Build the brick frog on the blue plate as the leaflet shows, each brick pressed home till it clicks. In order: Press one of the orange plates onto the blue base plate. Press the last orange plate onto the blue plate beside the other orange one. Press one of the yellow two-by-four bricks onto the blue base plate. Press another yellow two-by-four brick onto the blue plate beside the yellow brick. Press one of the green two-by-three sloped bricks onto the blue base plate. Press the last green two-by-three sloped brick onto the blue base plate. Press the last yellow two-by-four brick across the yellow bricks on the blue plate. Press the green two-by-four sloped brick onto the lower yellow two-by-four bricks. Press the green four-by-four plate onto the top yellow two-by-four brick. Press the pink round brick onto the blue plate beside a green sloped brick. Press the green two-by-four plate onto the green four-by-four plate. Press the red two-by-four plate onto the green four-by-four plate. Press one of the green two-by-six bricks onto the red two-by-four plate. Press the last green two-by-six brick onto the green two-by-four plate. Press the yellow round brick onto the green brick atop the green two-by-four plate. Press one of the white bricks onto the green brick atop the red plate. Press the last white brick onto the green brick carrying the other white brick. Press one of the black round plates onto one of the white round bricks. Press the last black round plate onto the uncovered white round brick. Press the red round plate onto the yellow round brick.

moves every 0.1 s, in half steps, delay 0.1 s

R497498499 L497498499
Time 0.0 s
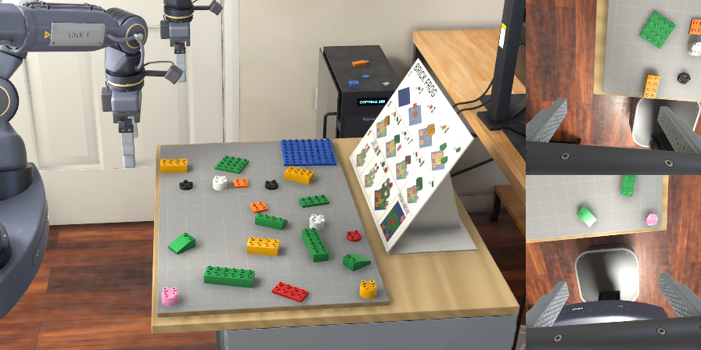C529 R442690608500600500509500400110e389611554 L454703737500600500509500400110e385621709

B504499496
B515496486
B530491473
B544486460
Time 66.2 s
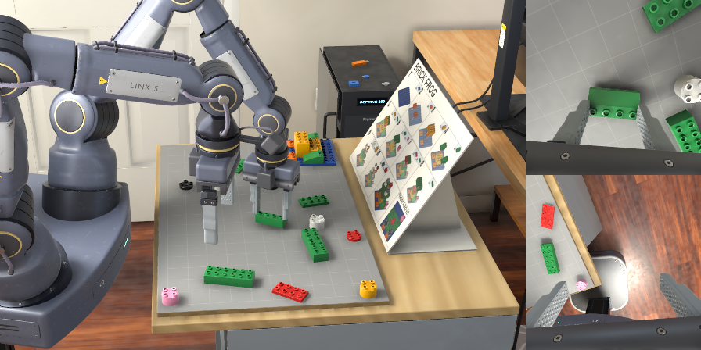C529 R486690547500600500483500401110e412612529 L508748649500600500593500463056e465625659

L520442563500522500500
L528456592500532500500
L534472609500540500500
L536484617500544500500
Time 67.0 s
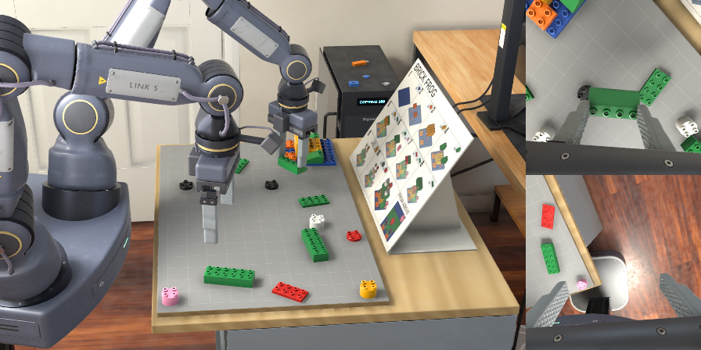C529 R486689547500600500483500401110e412612529 L520735688500600500565500424056e459626678

L536488615500544500500
L536494615500544500500
L536496615502544499500
L534498609502544499500
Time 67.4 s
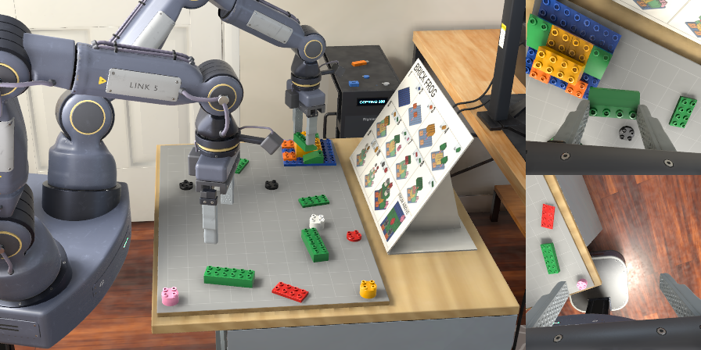C529 R486690548500600500483500401110e412612529 L528733712500600499537499407056e463634688

L530500595501542497500
L520510571499536498500
L512518546500528500500
L507518521502516499500
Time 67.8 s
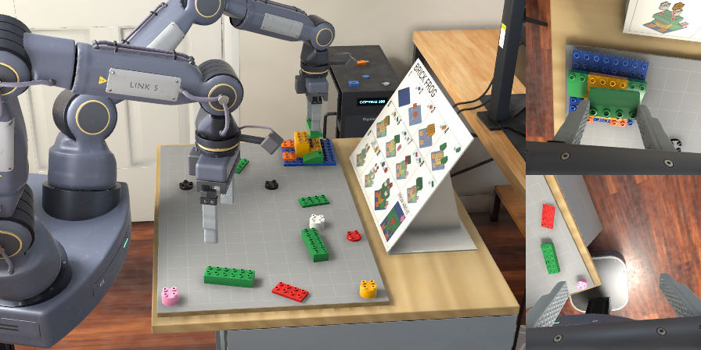C529 R486689548500600500483500401110e412612529 L534734730500600499510499401056e468646697

L502510506
hold
hold
hold
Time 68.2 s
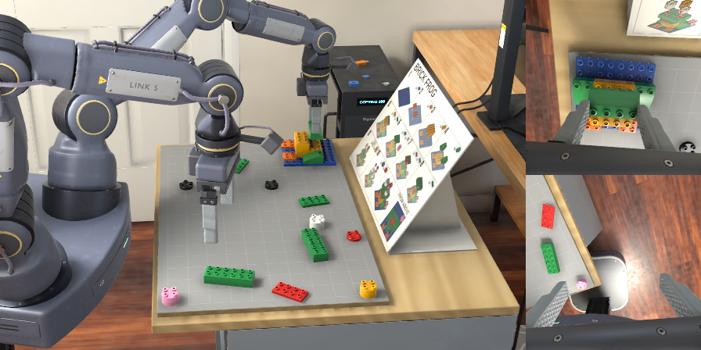C529 R486689548500600500483500401110e412612529 L535737732500600500506500400056e469650698

hold
hold
L499496496
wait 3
L497522499
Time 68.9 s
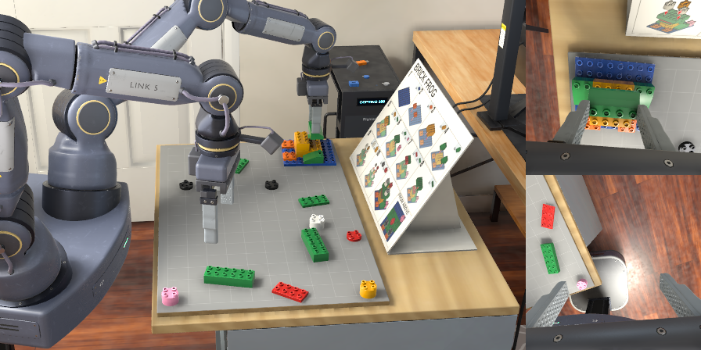C529 R486689548500600500483500401110e412612529 L535736732500600500506500400056e469649698

L496540499
L494536500
L494512500
L495504497
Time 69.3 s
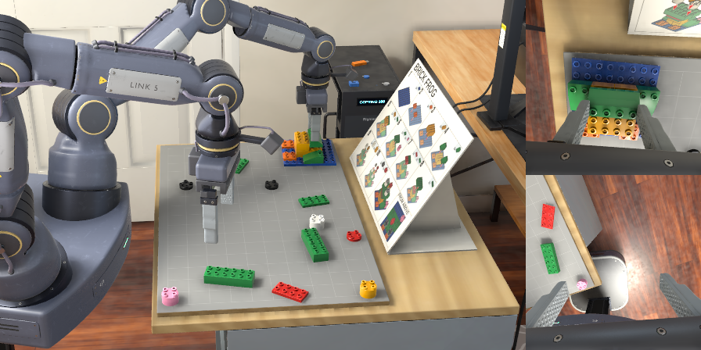C529 R486690548500600500483500401110e412612529 L534742732500600500506500400056e470652699

L497502499
L497510499
L499516498
L499522498
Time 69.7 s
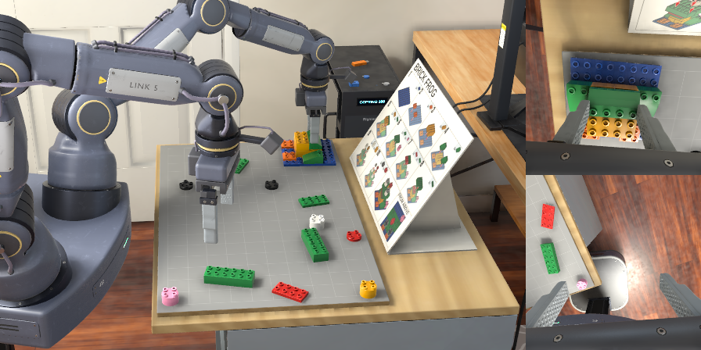C529 R486689548500600500483500401110e412612529 L534743732501600500506500400056e470652699

L499526498
hold
L497522499
hold
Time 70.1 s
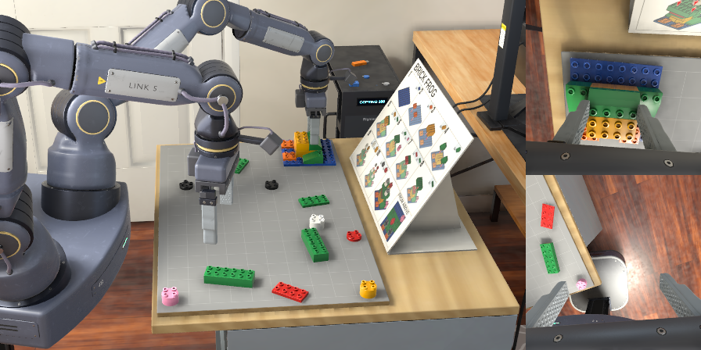C529 R486690547500600500483500401110e412612529 L534744732501600500506500400056e471653699

hold
L497510499500500500510
L497502499500500500509
L497498499
hold
L499498496500500500500
